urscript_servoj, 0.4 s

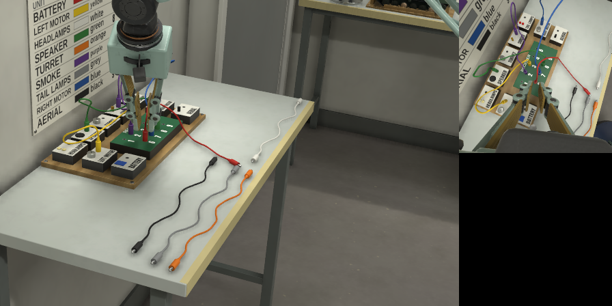R joints 7 47 83 -30 45 88, 957 -232 881, 11 -37 -92, -96 -27 0, 19. Torso joints 25. Camera 310 1178 1577, 27 -86 -44, -94 -34 8
servoj([0.1210, 0.8243, 1.4425, -0.5196, 0.7846, 1.5354])
rq_move(228)
set_torso([0.025])

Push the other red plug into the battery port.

servoj([0.2109, 0.7322, 1.4664, -0.2263, 0.8239, 1.0318])
rq_move(222)
